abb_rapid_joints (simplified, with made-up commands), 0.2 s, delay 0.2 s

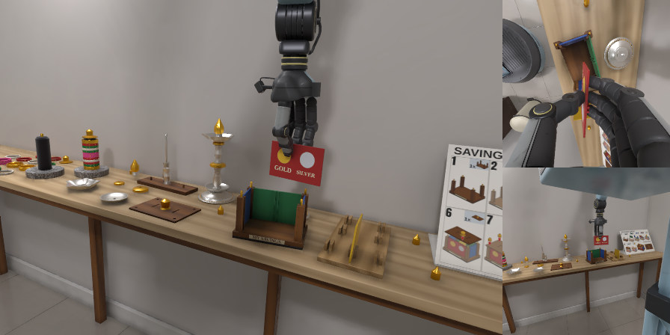R joints 44 51 14 105 -29 22 22, 618 -364 243, 8 -5 -100, 85 -51 9, 0, tips 0 -13 176, 30 9 177, 0 9 178, -30 9 178. Torso joints 788. Base. Camera -143 -328 363, 97 7 -23, 9 -99 6
MoveAbsJ [44.2,50.6,14.2,105.5,-29.2,22.1,22.3], v10, fine, tool0;
g_MoveTo 0.0;
Set_thumb [0.0,-12.7,175.5];
Set_index [30.3,9.1,177.5];
Set_middle [0.0,8.9,178.0];
Set_ring [-30.3,9.2,178.0];
Set_torso [787.6];
Set_base [0.0,0.0,0.0];

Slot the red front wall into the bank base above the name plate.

MoveAbsJ [45.3,49.5,16.9,111.0,-34.8,19.5,12.8], v150, fine, tool0;
Set_thumb [0.0,5.1,167.0];
Set_index [30.3,0.9,174.6];
Set_middle [0.0,-1.3,174.0];
Set_ring [-30.3,-0.9,174.0];
